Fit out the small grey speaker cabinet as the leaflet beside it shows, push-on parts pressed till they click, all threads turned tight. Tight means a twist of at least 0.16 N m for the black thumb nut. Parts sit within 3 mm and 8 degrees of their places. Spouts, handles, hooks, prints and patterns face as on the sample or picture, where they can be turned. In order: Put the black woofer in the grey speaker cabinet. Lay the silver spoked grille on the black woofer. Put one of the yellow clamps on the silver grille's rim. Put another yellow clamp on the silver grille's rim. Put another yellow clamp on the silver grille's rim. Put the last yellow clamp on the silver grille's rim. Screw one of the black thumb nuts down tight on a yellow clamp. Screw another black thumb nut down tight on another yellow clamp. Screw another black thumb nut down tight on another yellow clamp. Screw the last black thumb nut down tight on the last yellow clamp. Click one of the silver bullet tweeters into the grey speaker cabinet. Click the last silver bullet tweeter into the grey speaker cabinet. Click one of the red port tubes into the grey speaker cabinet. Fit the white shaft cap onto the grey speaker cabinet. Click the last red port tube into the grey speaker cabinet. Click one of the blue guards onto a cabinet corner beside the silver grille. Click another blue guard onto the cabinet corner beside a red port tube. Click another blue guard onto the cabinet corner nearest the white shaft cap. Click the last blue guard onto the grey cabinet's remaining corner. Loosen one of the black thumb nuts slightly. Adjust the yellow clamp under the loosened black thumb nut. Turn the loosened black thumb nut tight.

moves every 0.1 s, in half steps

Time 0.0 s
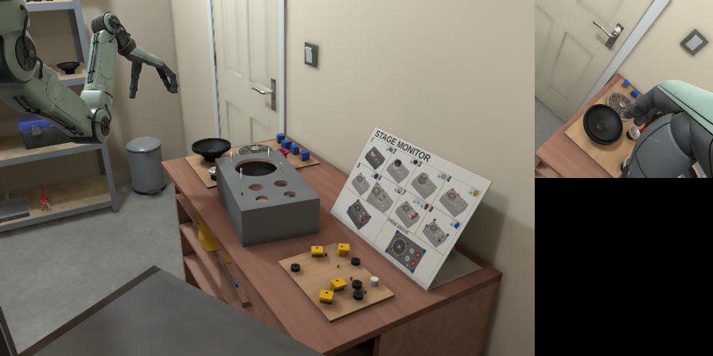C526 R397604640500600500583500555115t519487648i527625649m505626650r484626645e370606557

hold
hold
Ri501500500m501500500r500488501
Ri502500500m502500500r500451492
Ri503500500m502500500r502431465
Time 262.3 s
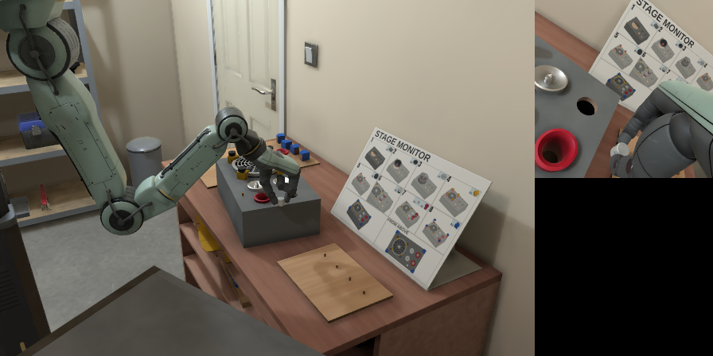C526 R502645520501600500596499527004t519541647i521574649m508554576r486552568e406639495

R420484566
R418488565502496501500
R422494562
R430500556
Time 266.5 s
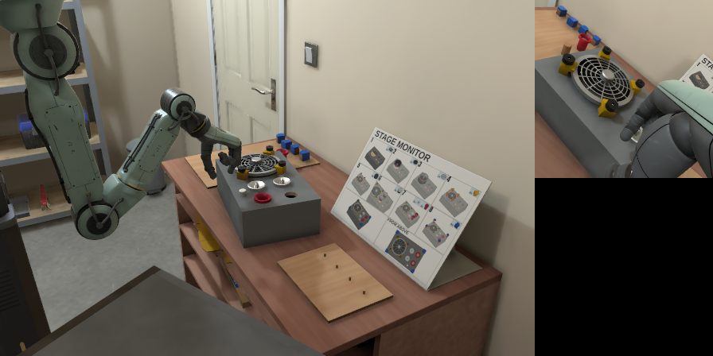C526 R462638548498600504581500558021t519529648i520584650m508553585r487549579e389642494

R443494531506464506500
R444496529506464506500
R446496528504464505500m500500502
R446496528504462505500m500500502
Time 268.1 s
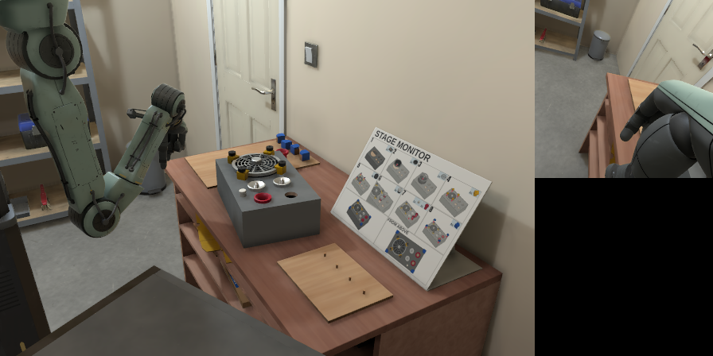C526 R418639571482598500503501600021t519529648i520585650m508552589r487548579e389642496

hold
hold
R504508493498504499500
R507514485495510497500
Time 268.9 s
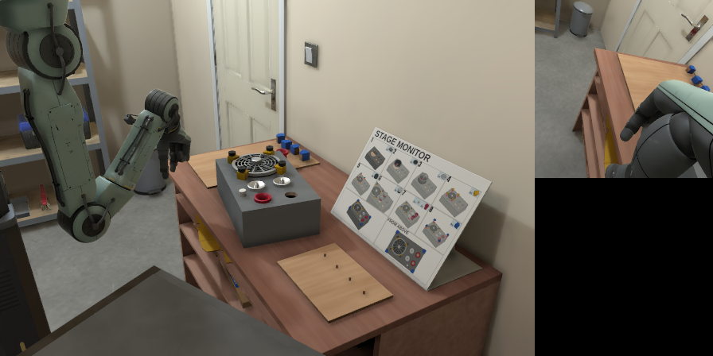C526 R422646563487599492522511597021t519529648i520585650m508552589r487548579e384642491

R514528469483526494500
R517528468483524494500
R516528470483524494500
R515526472483522497500
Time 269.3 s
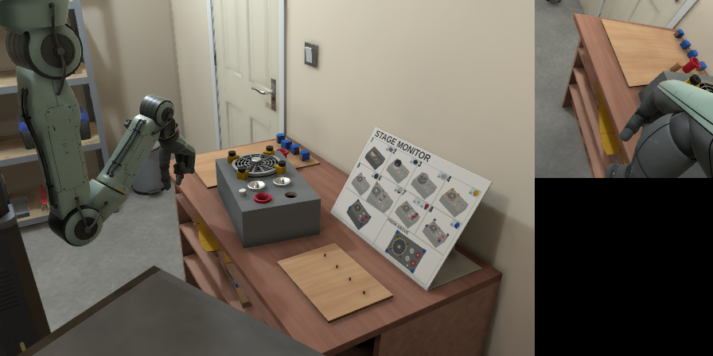C526 R426652556488598482540522589021t519529648i520585650m508552589r487548579e380642487

R512520477488516497500
R509514485492510498500
R504506493
R501502498
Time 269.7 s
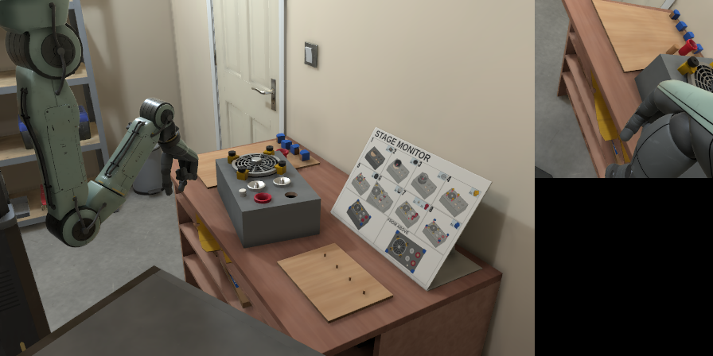C526 R427654553487597478546526585021t519529648i520585650m508552589r487548579e379642486

hold
hold
B499500500
B493500500
B485500500
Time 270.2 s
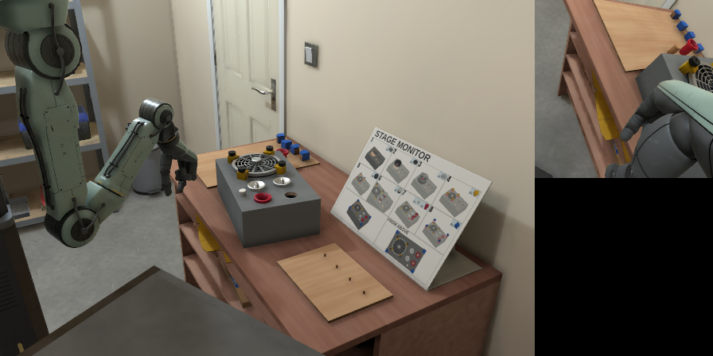C526 R426655552487597477546526585021t519529648i520585650m508552589r487548579e378642485

B481500500
B487500500
B496500503
B501500511
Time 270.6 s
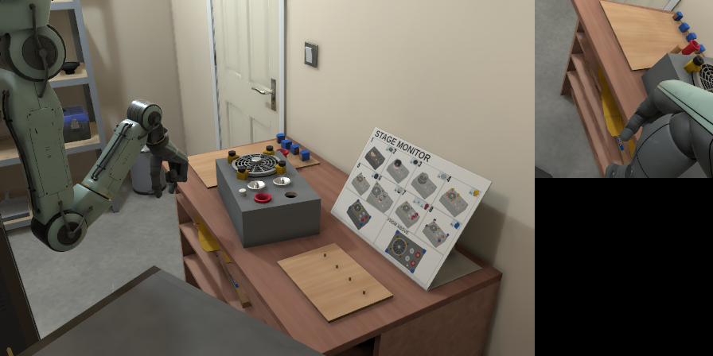C526 R421654550488597478545525586021t519529648i520585650m508552589r487548579e374642482

B501500523
B500500533
B500500542
R494498498 B500500549
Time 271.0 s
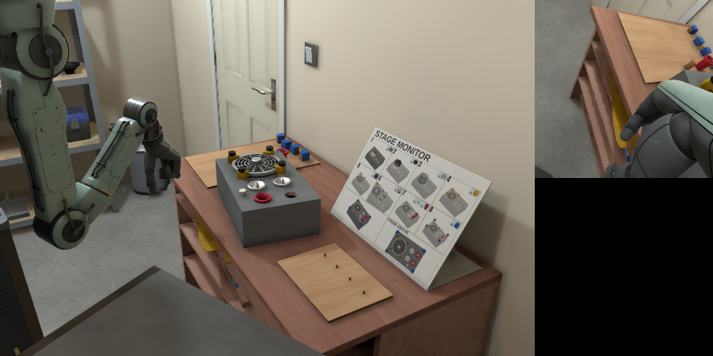C526 R413654556490597476536526590021t519529648i520585650m508552589r487548579e373642484

B500500555
B500500559
R500500500 B500500562
B500500563
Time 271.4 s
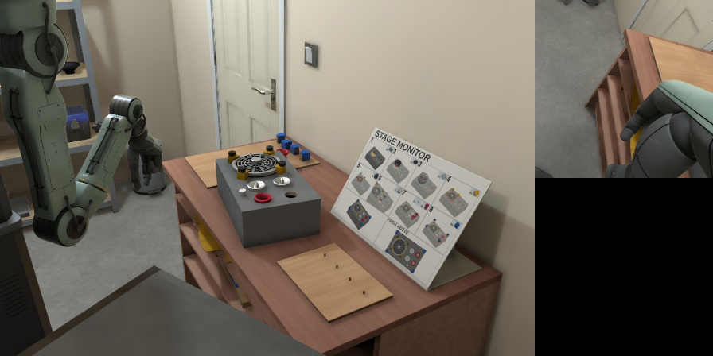C526 R398654564494597475519526595021t519529648i520585650m508552589r487548579e372642486

B500500562
B500500559
B500500554
B500500548
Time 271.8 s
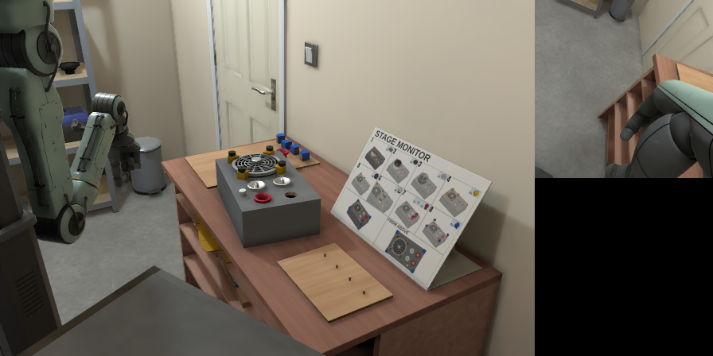C526 R382654569499597474502526597021t519529648i520585650m508552589r487548579e370642487

B500500540
B500500531
B500500522
R503500501 B500500512
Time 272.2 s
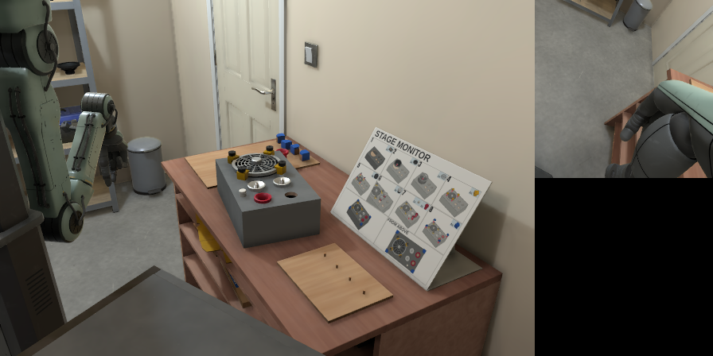C526 R373654571501597474493526596021t519529648i520585650m508552589r487548579e369642488

hold
R502500499 B500500501
B500500502
B500500505
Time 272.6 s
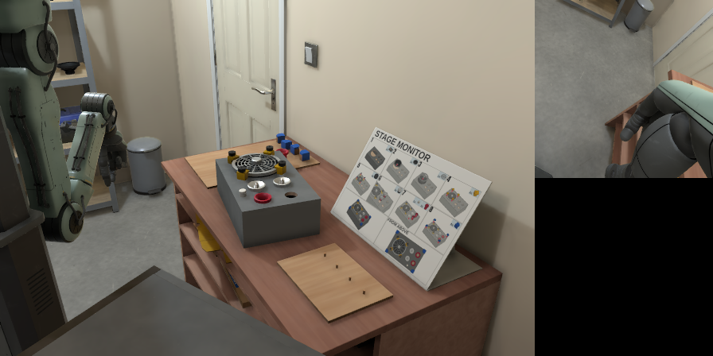C526 R373654571501597474493526596021t519529648i520585650m508552589r487548579e369642488

B500500507
B500500508
B500500510
B500500511
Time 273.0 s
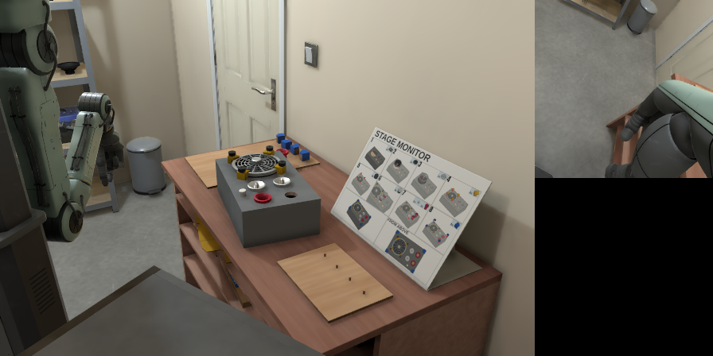C526 R371654571502597474490526596021t519529648i520585650m508552589r487548579e368642488

B500500512
B500500513
B500500515
B500500516
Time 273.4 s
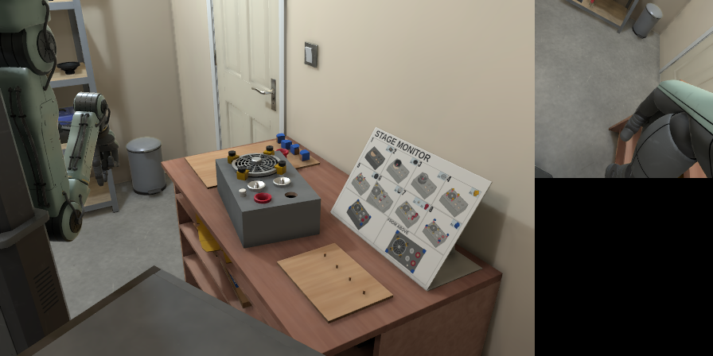C526 R367654571503597475486526596021t519529648i520585650m508552589r487548579e368642488

B500500516
B500500516
B500500517
B500500518
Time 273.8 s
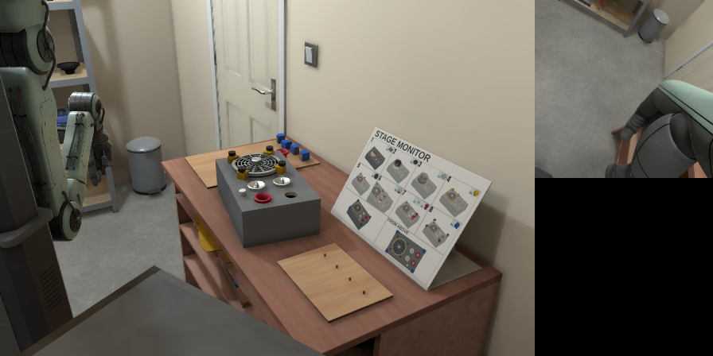C526 R362654571504597475481526595021t519529648i520585650m508552589r487548579e367642489

B500500518
B500500517
B500500517
B500500516
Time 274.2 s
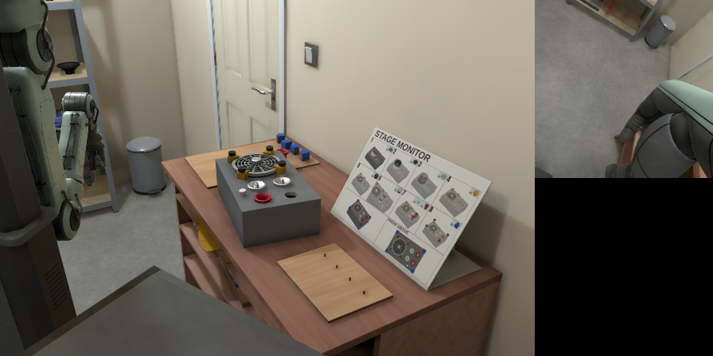C526 R357654571506597475476526594021t519529648i520585650m508552589r487548579e367642489

B500500516
B500500515
B500500514
B500500513
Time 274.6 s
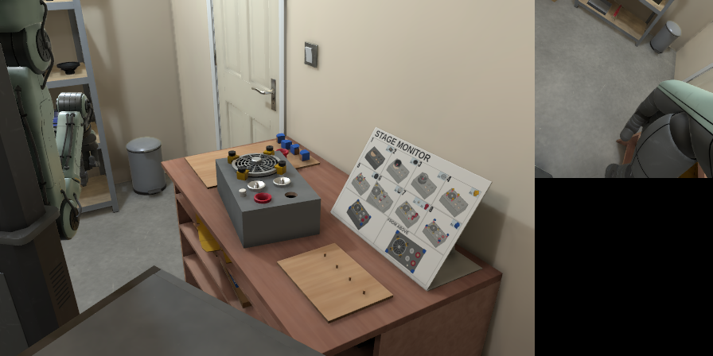C526 R352654571507597475472526592021t519529648i520585650m508552589r487548579e366642489

B500500513
B500500511
B500500509
B500500508
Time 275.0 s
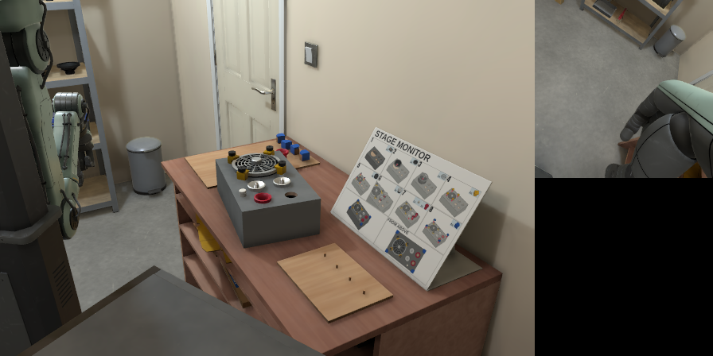C526 R349654571508597476469526591021t519529648i520585650m508552589r487548579e366642489

B500500507
B500500505
B500500503
hold
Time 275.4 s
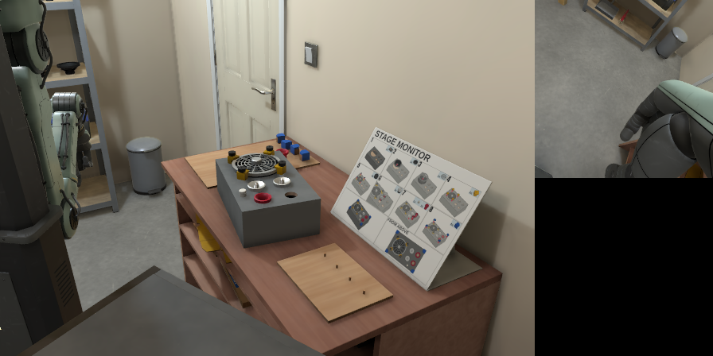C526 R348654570508597476468526591021t519529648i520585650m508552589r487548579e365642489

hold
B500500501
hold
B500500502
B500500502
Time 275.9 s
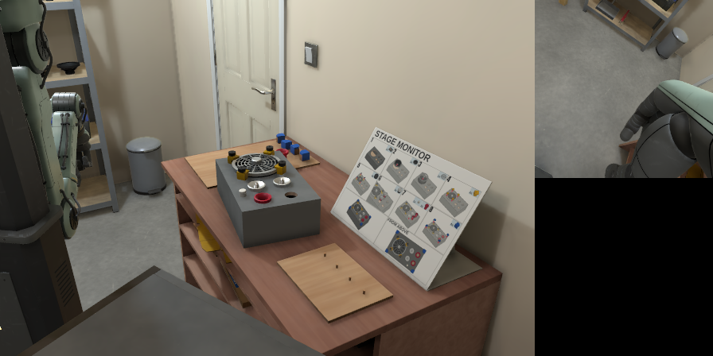C526 R348654570508597476467526591021t519529648i520585650m508552589r487548579e365642489

B500500503
B500500504
B500500505
B500500505
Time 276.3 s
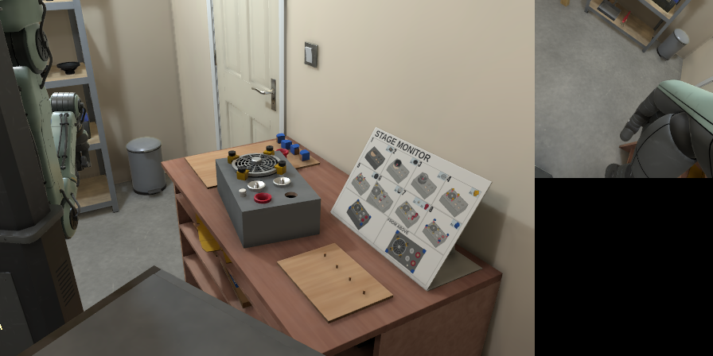C526 R347654570508597476466526591021t519529648i520585650m508552589r487548579e365642489

B500500505
B500500506
B500500506
B500500506
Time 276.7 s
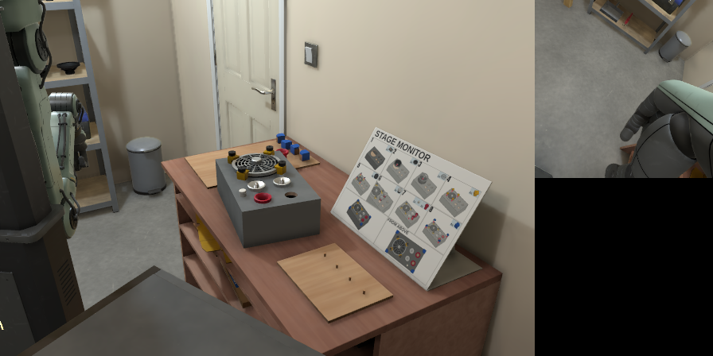C526 R345654570509597476465526590021t519529648i520585650m508552589r487548579e365642490

B500500507
B500500508
B500500508
B500500507
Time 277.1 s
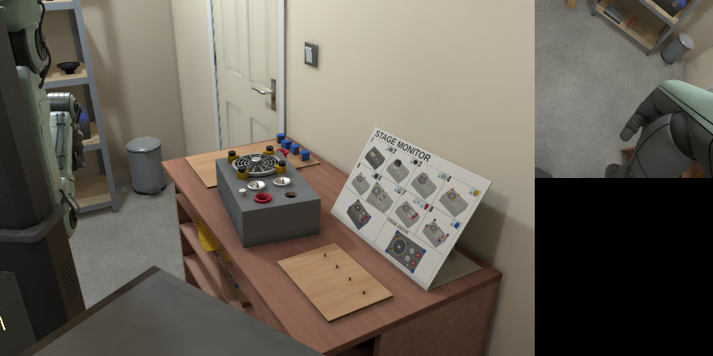C526 R343654569509597476463526589021t519529648i520585650m508552589r487548579e365642490

B500500508
B500500509
B500500509
B500500509
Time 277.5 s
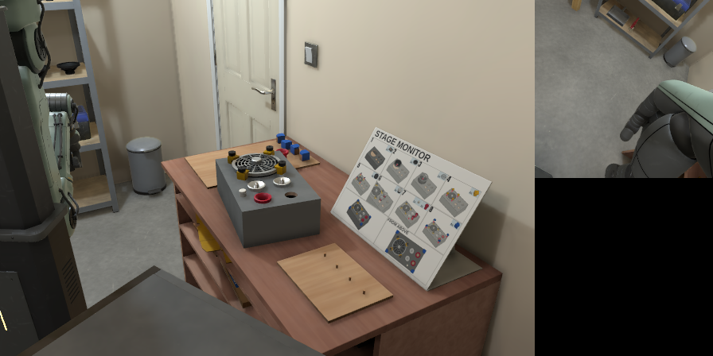C526 R341654569510597476461526588021t519529648i520585650m508552589r487548579e364642490

B500500509
B500500509
B500500509
B500500509
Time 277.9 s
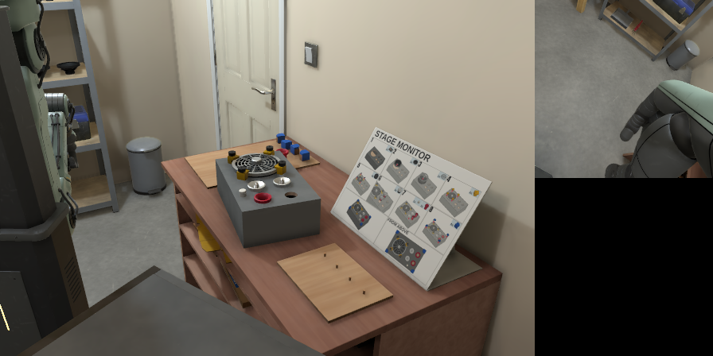C526 R338654568511597477458526587021t519529648i520585650m508552589r487548579e364642490

B500500508
B500500508
B500500508
B500500508
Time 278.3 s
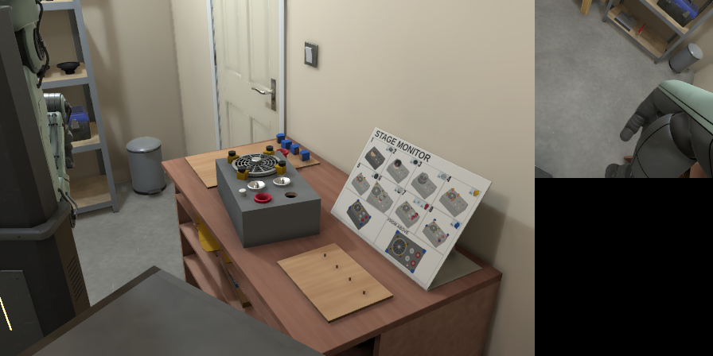C526 R336654568511597477456526586021t519529648i520585650m508552589r487548579e364642490

B500500508
B500500508
B500500508
B500500507
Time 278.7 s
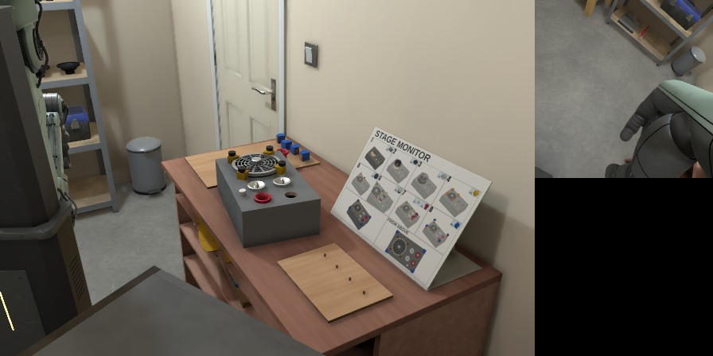C526 R333654567512597477454526585021t519529648i520585650m508552589r487548579e363642490

B500500507
B500500507
B500500506
B500500505
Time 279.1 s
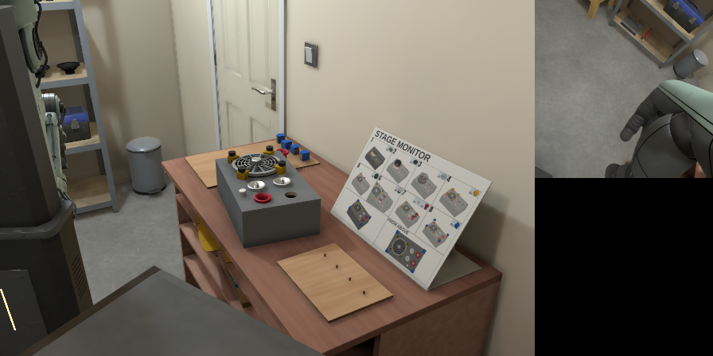C526 R332654566512597477452526584021t519529648i520585650m508552589r487548579e363642490

B500500505
B500500505
B500500504
B500500503
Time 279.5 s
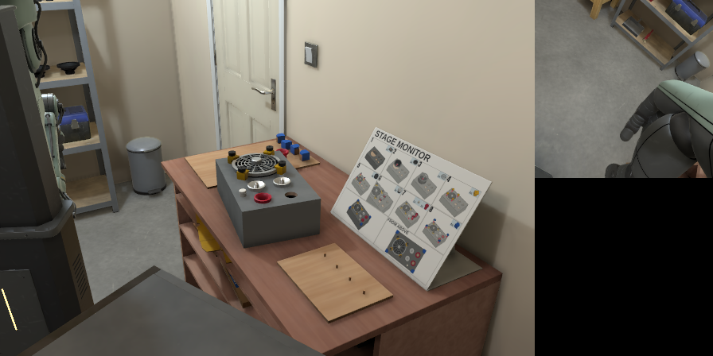C526 R330654566513597478451526583021t519529648i520585650m508552589r487548579e363642490

B500500503
hold
B500500502
hold
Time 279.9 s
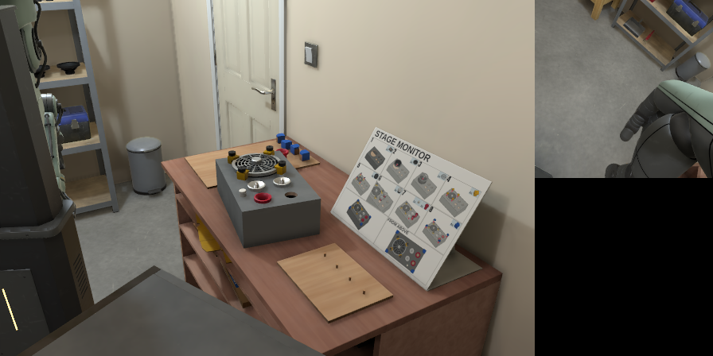C526 R330654566513597478450526583021t519529648i520585650m508552589r487548579e363642490

hold
B500500506
B500500519
B500500534
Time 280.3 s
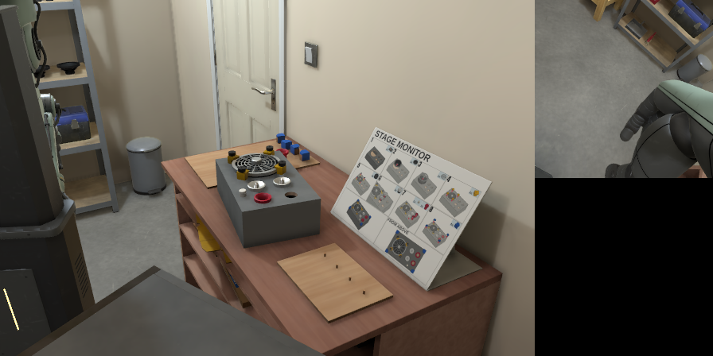C526 R328654565513597478448526582021t519529648i520585650m508552589r487548579e362642490

R498500500 B500500543
B500500544
B500500538
B500500525
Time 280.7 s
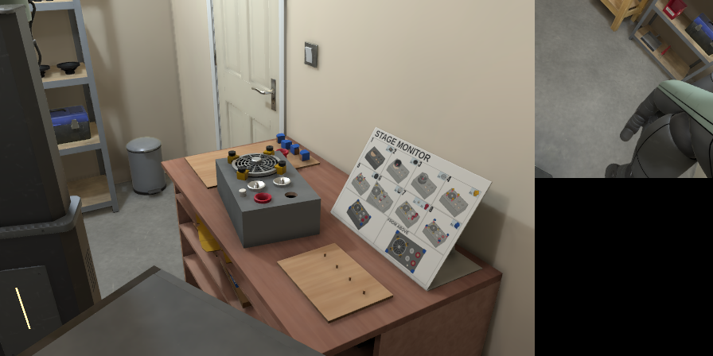C526 R316654560516597480438526574021t519529648i520585650m508552589r487548579e361642490

B501500509
B507500500
B517500498
B528500499
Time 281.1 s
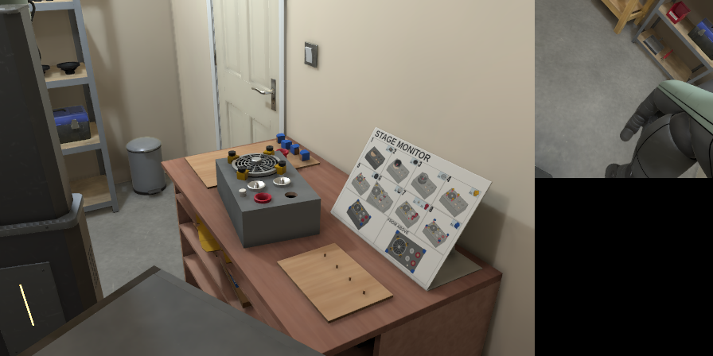C526 R315654562516597481437525573021t519529648i520585650m508552589r487548579e360642493

B537500499
B545500499
B550500499
B555500500
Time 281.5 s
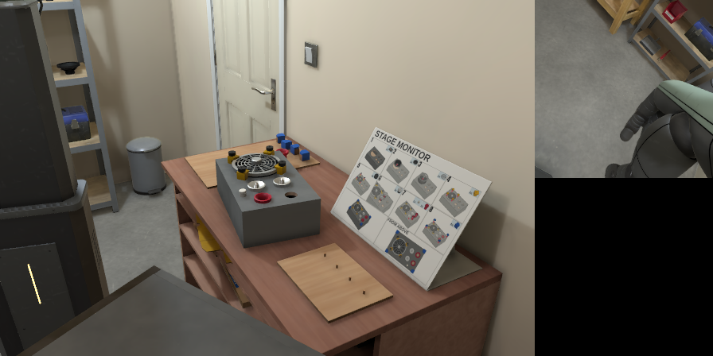C526 R311654581516597480437526573021t519529648i520585650m508552589r487548579e356642512

B557500500
B558500499
B557500499
B553500499
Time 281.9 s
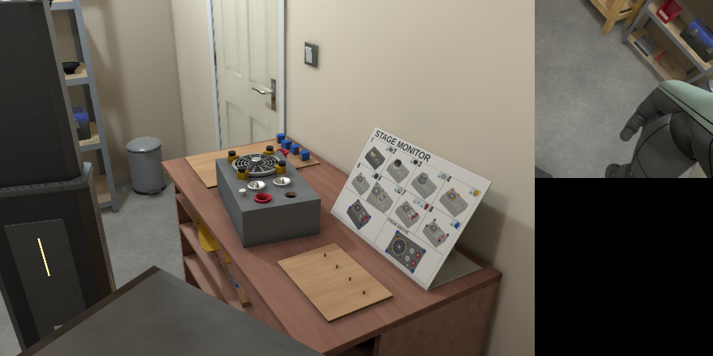C526 R305654606516597480437526574021t519529648i520585650m508552589r487548579e350642536

B547500500
B539500500
B530500500
B521500499
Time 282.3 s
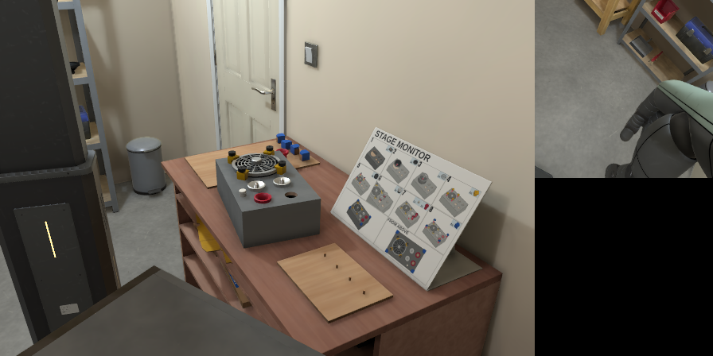C526 R301655624516597480437526573021t519529648i520585650m508552589r487548579e347642554

B511500500
B503500498
B500500494
B501500487
